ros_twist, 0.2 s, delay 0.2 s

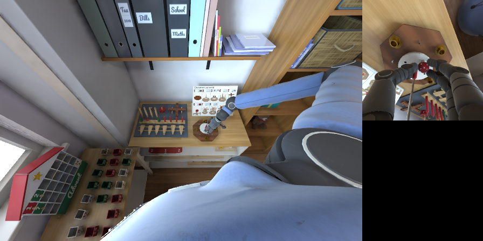R 553 -481 87, 21 13 -97, -49 87 1, 18, tips 0 -21 176, 15 19 178, -15 20 178. Base. Head -23 53. Camera 123 -39 979, 55 -23 -80, -39 -92 0

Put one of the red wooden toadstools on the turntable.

twist: {linear: {x: 0.003, y: 0.002, z: -0.003}, angular: {x: 0.00, y: 0.00, z: 0.00}}
gripper: {position: 0.004}
thumb: {thumb_x: 0.000, thumb_y: 0.000, thumb_z: 0.000}
index: {index_x: 0.000, index_y: 0.000, index_z: 0.000}
middle: {middle_x: 0.000, middle_y: 0.000, middle_z: 0.000}
cmd_vel: {linear: {x: 0.000, y: 0.000}, angular: {z: 0.00}}
head: {pan: 0.00, tilt: 0.00}
